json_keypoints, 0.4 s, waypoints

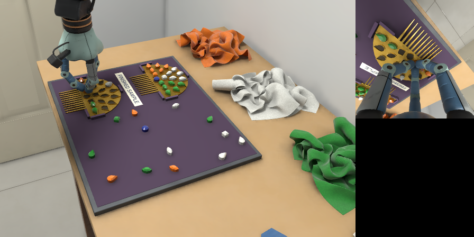R 415 350 833, 0 0 -100, -21 98 0, 3, tips 0 -9 145, 8 5 145, -7 5 145. Base. Camera 278 -388 1335, 36 69 -63, 90 -43 3
{"arm": {"points": [415.1, 350.1, 952.5, 417.3, 339.4, 832.5, 412.6, 361.6, 832.6], "thumb": [0.0, -8.6, 145.2], "index": [8.5, 5.5, 144.7], "middle": [-7.5, 5.5, 145.0]}, "base": [0.0, 0.0, 0.000]}

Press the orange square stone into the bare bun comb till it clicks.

{"arm": {"points": [415.4, 350.8, 960.2, 417.3, 338.6, 840.2, 411.9, 362.9, 840.2], "thumb": [0.0, -10.4, 145.6], "index": [9.9, 6.3, 145.1], "middle": [-8.9, 6.1, 145.0]}, "base": [0.6, 0.7, 0.000]}
